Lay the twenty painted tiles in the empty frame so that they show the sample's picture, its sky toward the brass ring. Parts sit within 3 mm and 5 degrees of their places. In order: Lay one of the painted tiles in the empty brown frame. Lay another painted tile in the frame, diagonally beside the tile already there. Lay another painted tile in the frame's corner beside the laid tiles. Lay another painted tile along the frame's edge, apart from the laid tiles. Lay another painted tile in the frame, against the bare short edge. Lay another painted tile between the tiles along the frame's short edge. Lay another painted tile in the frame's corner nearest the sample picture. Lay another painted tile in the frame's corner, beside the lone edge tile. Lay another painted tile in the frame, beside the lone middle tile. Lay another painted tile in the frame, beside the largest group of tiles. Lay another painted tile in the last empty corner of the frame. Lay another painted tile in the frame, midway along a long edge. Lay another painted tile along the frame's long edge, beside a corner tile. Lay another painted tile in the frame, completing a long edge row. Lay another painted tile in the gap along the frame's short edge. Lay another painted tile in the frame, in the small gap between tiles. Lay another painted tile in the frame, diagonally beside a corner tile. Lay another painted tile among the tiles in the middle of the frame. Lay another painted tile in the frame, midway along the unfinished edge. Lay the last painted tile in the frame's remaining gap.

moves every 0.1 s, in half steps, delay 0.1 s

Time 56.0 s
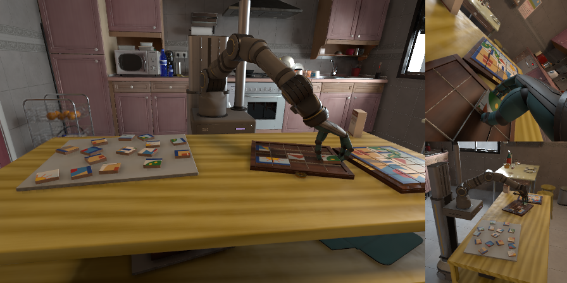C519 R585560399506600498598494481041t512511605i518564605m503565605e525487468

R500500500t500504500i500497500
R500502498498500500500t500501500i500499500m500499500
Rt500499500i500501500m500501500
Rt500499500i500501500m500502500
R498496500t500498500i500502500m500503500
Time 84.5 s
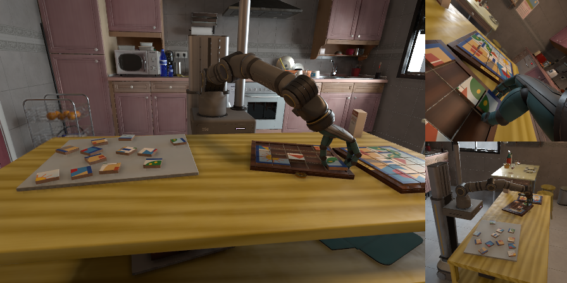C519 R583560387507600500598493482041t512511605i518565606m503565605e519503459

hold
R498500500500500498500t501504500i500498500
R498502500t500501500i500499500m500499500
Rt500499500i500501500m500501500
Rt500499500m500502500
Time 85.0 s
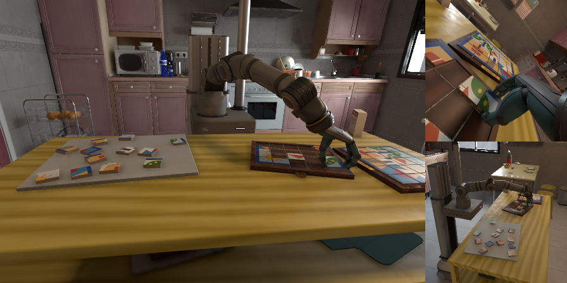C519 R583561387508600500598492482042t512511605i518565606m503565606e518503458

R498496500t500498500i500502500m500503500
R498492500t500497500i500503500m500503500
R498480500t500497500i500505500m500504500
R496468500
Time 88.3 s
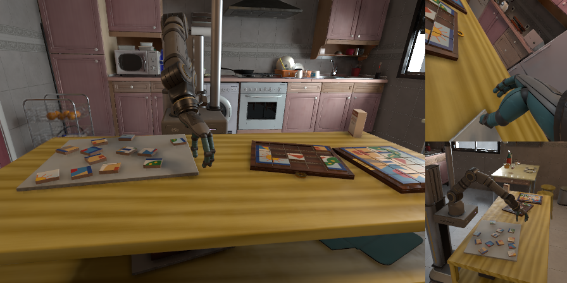C519 R487555380501600499553499415051t513507605i518571606m503571606e460472469

B501428499
B501427499
B501427499
B501428500
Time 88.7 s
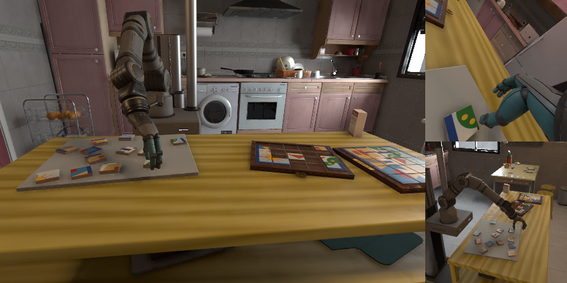C519 R457555376501600499553499415051t513507605i518571606m503571606e429472465

B501430500
B501434500
B501438500
B500444499
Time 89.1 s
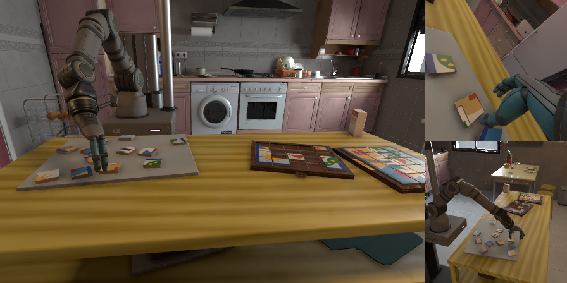C519 R429555372501600499553499415051t513507605i518571606m503571606e401472461

B500450499
B500457500
B501465500
B501473500
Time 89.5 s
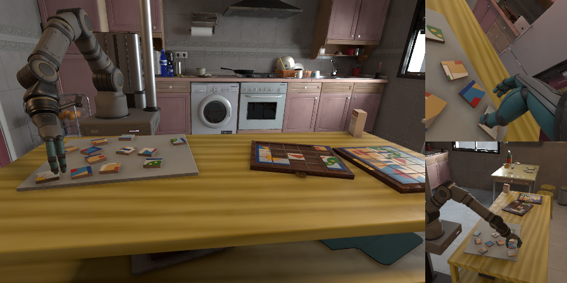C519 R410555370501600499553498415051t513507605i518571606m503571606e383472459

B500482500
R502500500 B500491500
hold
hold
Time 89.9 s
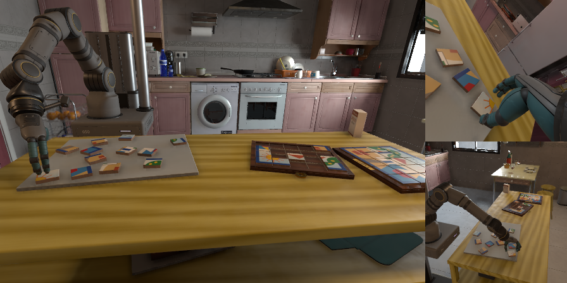C519 R405555369501600499553499415051t513507605i518571606m503571606e378472458

hold
hold
R500508498
R500518498
R500526498
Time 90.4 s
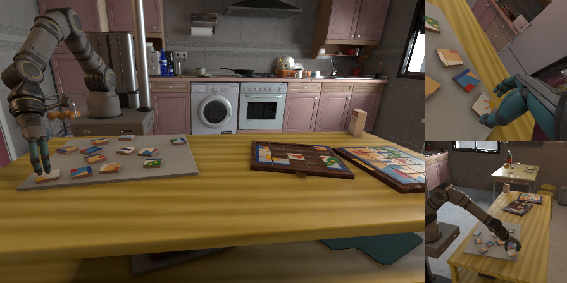C519 R405556369501600499553499415051t513507605i518571606m503571606e378472458

R500526500
R500522500
R498516500
R498510500
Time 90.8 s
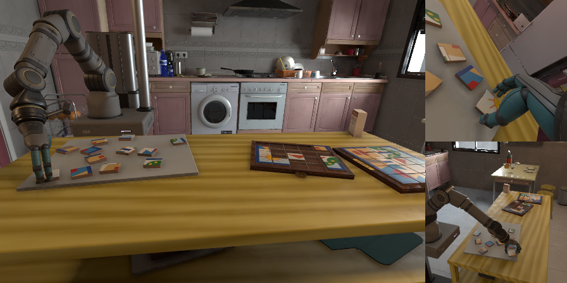C519 R406561369501600499553499415051t513507605i518571606m503571606e377474456

hold
hold
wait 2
R500502500t500505500i500495500m500495500
Rt500511500i500490500
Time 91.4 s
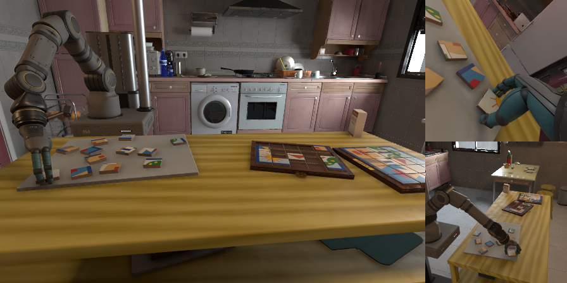C519 R405561369501600499553499415048t513508605i518569606m503569606e377474456

Rm500495500
Rt500504500m500494500
Rt500499500i500498500m500497500
R498500498t500504499i500495499m500499499
R498488500
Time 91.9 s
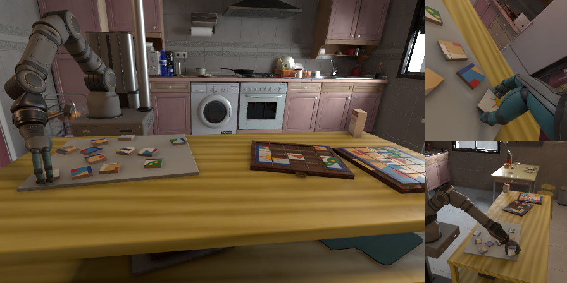C519 R406561369501600499553499415041t513510605i518564606m503564606e377474456

R500472500t500506499
R515458507500506498500
R531454516498514498500m500499500
R563460531496528498500
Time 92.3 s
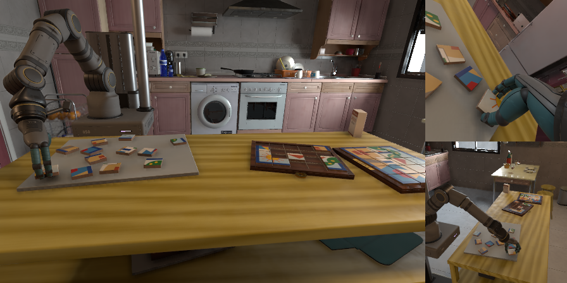C519 R408555370501600499550498413041t512511604i518564605m503565605e380471459

R586466544494538498500
R598478551494544498500
R598488551492544499500e614486567
R598496551492544499500e622502571
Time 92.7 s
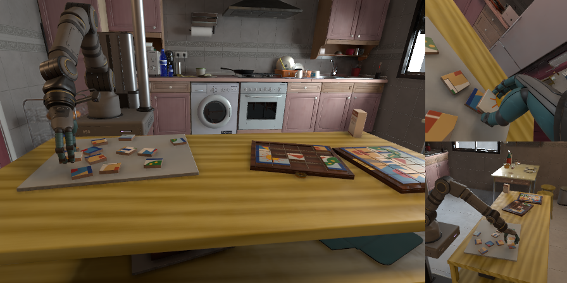C519 R422551377501600495530495405041t512511604i518564605m503565605e397465470

R602498550492544499500e626518577
R604498550492544499500
R600502548492544501500
R596508547490542501500
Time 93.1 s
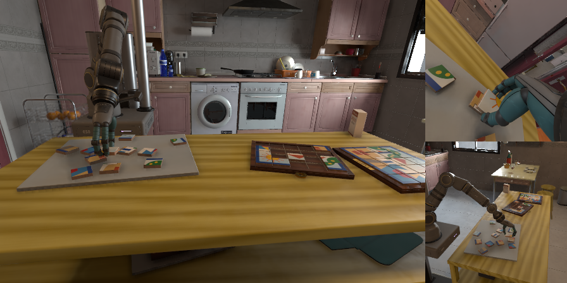C519 R440552387500600491503491400041t512511604i518564605m503565605e420470485

R577512538492534501500
R556514528494524500500
R529510514
hold
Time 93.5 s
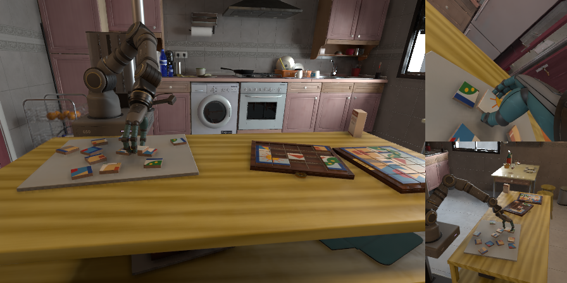C519 R454554393497599486482486403041t512511604i518564605m503565605e431480493

hold
Rt502505500
hold
hold
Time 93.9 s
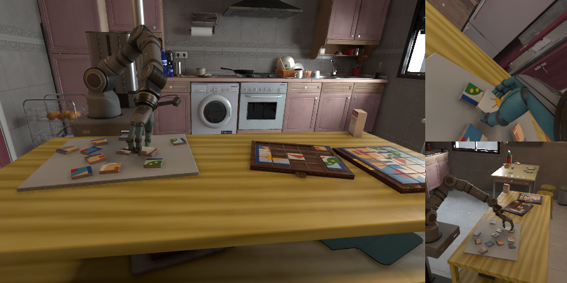C519 R454554394497599486482486403041t513511604i518564605m503565605e432480493

B500505500
B500513500
Rt500506500 B500524500
B500534500
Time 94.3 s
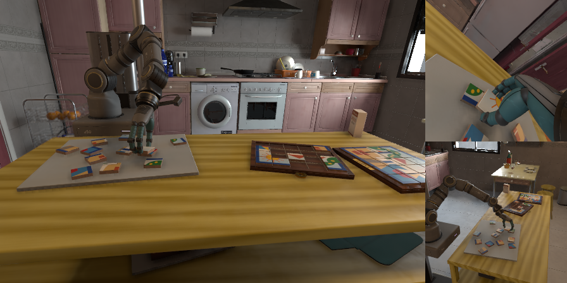C519 R457554394498599486482486403041t514511604i518564605m503565605e437480494

B500544500
B500552501
B500558501
B500563501
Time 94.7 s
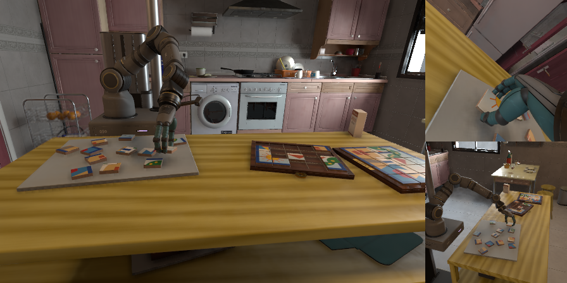C519 R476554396497599486483486403041t513511605i518564605m503565605e457480497

B500568500
B500571500
B500571501
Rt499505499 B500570501
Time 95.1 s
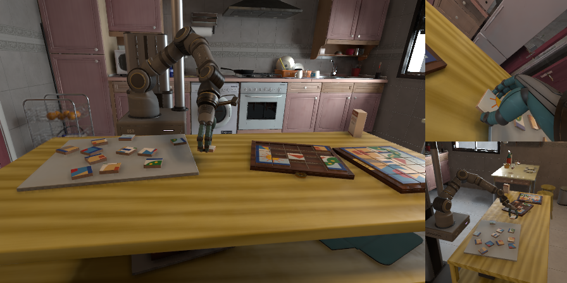C519 R505554400497599486483486403041t513511605i518564605m503565605e486480500

B500567501
B500563500
B500558500
B500551500
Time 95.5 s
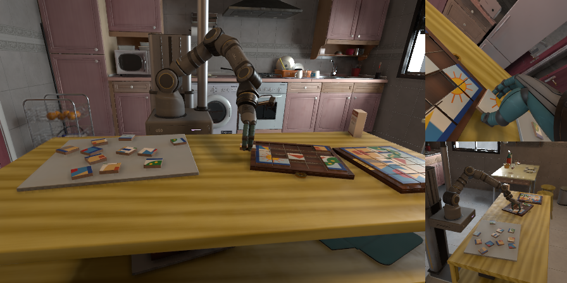C519 R532554403497599486483486402041t512511604i518564605m503565605e513480503

B500542501
B500533501
B500523500
B500513500
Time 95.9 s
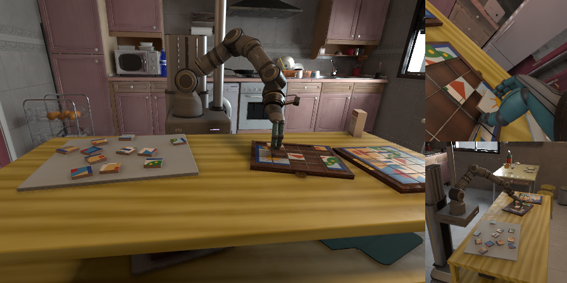C519 R550554405497599486483486402041t512511604i518564605m503565605e527480505

hold
hold
hold
hold
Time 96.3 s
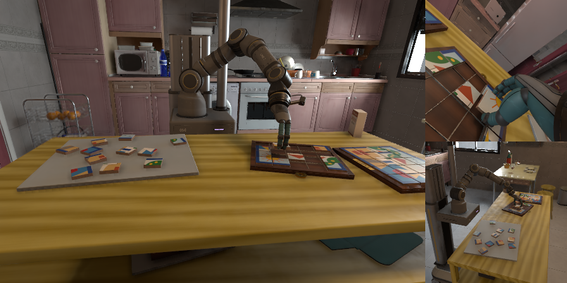C519 R551554405498599486483486402041t512511604i518564605m503565605e528480505

hold
hold
hold
R496502496500502498500t501506500
R494506494498504496500
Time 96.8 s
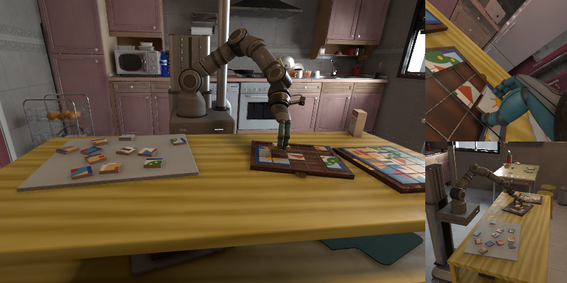C519 R551554405498599486483486402041t512511604i518564605m503565605e528480505

R496520494
R498530496
R498530498
R498520500
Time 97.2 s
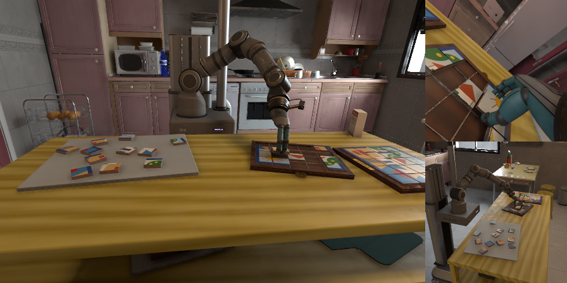C519 R551559405499599485481485403041t513511604i518564605m503565605e530483505

R498508500
hold
hold
R498502498500500498500t501504500i500497500
Rt500501500i500499500
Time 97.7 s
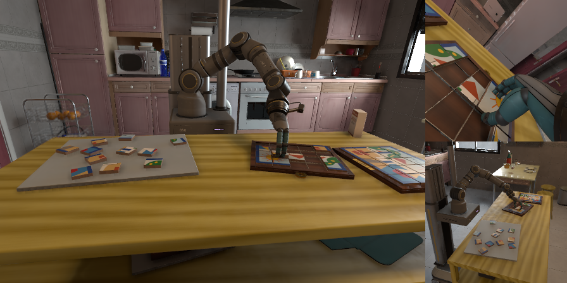C519 R551560405499599485481485403041t513511605i518564606m503565605e530483504

Rt500499500i500501500m500501500
R498500500t500499500i500501500m500502500
R498498500t500498500i500502500m500503500
R498494500t500497500i500503500m500503500
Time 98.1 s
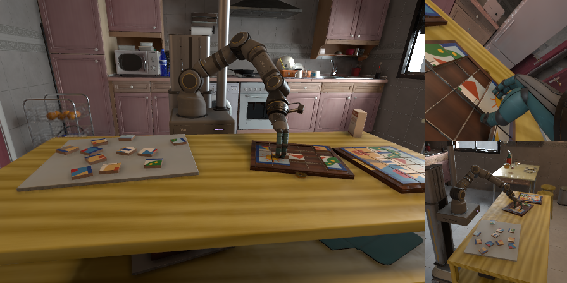C519 R551560405500599485481485403045t513509605i518565606m503567605e530483504

R498480498i500506500m500504500
R494468498500502500500t500499500
R478464500502510500500
R454468502502520500500
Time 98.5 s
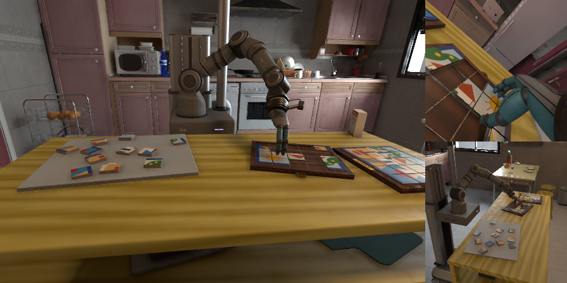C519 R548555405499599486478486404051t513507605i518571606m503570605e529481505

R420470502504536498500
R392472504504550498500
R370480504506560498500
R358492505506566500500
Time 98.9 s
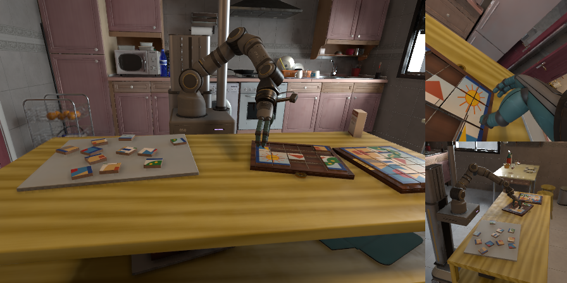C519 R532551405497599488453488412051t513507605i518571606m503570605e527479506

R352498503506568500500
R352500505506568498500
R350500506506566498500
R352500505504566496500
